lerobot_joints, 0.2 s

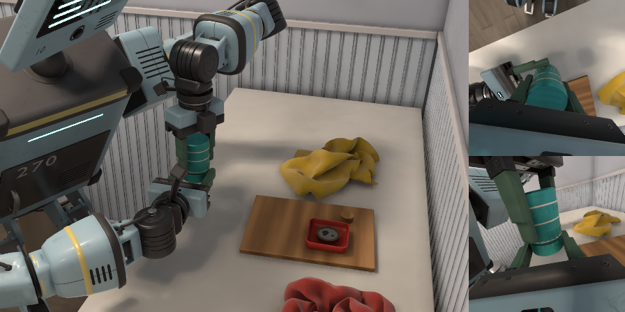R joints 106 17 -84 93 -19 43 -88, 403 155 134, -47 88 -1, 88 47 1, 55. L joints -22 139 78 121 -62 86 73, 405 153 169, -1 -1 -100, 6 100 -1, 56. Torso joints 298. Base. Camera 1110 -457 719, -60 62 -50, 71 70 1
{"right_j1.pos": 106.2, "right_j2.pos": 16.6, "right_j3.pos": -84.1, "right_j4.pos": 93.2, "right_j5.pos": -19.4, "right_j6.pos": 42.5, "right_j7.pos": -87.5, "right_grip.pos": 50, "left_j1.pos": -21.6, "left_j2.pos": 138.9, "left_j3.pos": 77.9, "left_j4.pos": 121.0, "left_j5.pos": -61.7, "left_j6.pos": 86.1, "left_j7.pos": 72.8, "left_grip.pos": 51, "t1.pos": 298.4, "forward.pos": 0.0, "left.pos": 0.0, "turn_left.pos": 0.0}

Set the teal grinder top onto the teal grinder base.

{"right_j1.pos": 106.6, "right_j2.pos": 14.1, "right_j3.pos": -83.7, "right_j4.pos": 87.9, "right_j5.pos": -18.6, "right_j6.pos": 50.7, "right_j7.pos": -88.4, "right_grip.pos": 40, "left_j1.pos": -24.9, "left_j2.pos": 138.2, "left_j3.pos": 81.5, "left_j4.pos": 121.2, "left_j5.pos": -63.1, "left_j6.pos": 88.2, "left_j7.pos": 45.5, "left_grip.pos": 40, "t1.pos": 299.3, "forward.pos": -0.1, "left.pos": 0.0, "turn_left.pos": 0.0}
